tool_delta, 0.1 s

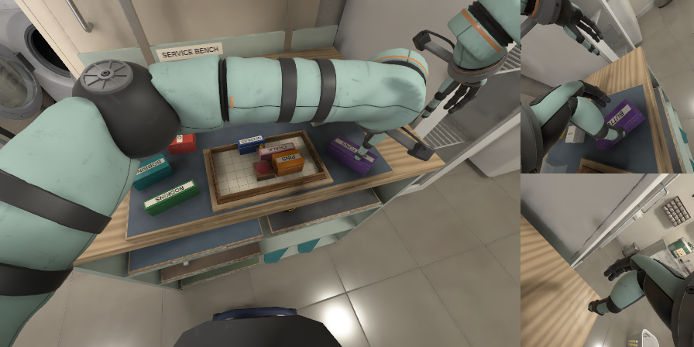R 395 287 359, 0 100 0, 94 0 34, 52, tips 12 7 105, 17 71 105, 4 72 106. L 229 326 282, 0 100 0, -66 0 -75, 52, tips 13 -7 105, 17 -71 105, 4 -72 105. Base. Head -3 39. Camera 402, 1 84 55, 100 -2 0

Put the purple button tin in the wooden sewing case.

R500500500500500500501t500500500i500500500m500500500 L501499516500500500491t500495500i500504500m500504500 B500500500
